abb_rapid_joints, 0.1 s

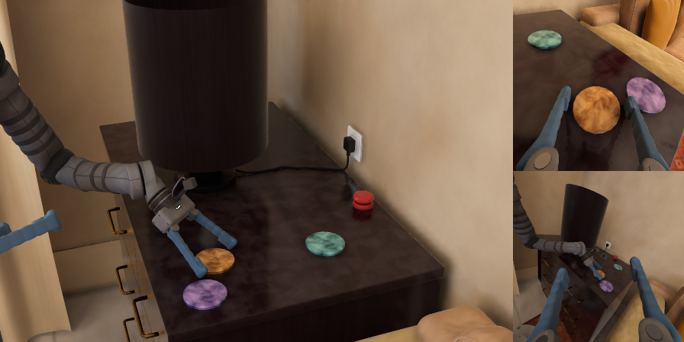R joints -16 23 39 138 -96 96 -101, 340 -237 299, 44 89 -9, 83 -36 43, 124. L joints 12 20 -30 107 31 -63 -151, 598 95 20, 73 -33 -60, -42 -91 0, 110. Camera 804 -1089 866, -8 88 -46, 100 9 -1
T_ROB_R: MoveAbsJ [-16.1,23.1,39.2,137.5,-96.4,96.1,-100.8], vmax, fine, tool0;
T_ROB_R: g_MoveTo 124.0;
T_ROB_L: MoveAbsJ [12.1,20.3,-30.0,106.6,31.2,-62.6,-150.9], vmax, fine, tool0;
T_ROB_L: g_MoveTo 110.4;

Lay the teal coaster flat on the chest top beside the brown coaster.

T_ROB_L: MoveAbsJ [12.6,20.0,-29.7,107.4,31.9,-64.9,-149.8], vmax, fine, tool0;
